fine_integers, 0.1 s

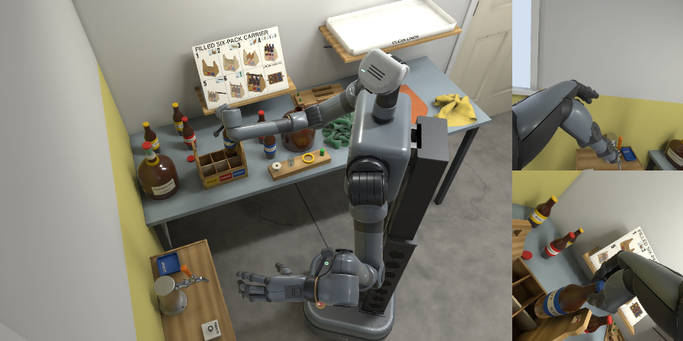R 662 -266 295, -6 -37 -93, 72 -66 21, 19, tips 18 28 123, 25 63 124, 6 64 124, -14 43 56. L 313 513 554, 70 -46 -55, -69 -64 -34, 96, tips 17 13 122, 29 -106 123, 6 -107 125, -18 -107 121. Base. Camera 153 973 1565, 19 -61 -77, -97 -24 -6
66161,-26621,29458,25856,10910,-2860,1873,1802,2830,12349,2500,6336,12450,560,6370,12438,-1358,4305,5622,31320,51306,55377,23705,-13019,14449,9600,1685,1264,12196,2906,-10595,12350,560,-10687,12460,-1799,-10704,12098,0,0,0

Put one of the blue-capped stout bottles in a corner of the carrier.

66094,-26620,28152,25854,10891,-2847,416,2076,5739,11236,2402,4858,11941,560,5151,11927,-1339,4315,5624,31240,51310,55393,23701,-13019,14461,9600,1684,1261,12196,2905,-10594,12350,560,-10686,12460,-1799,-10705,12098,0,-1,-3
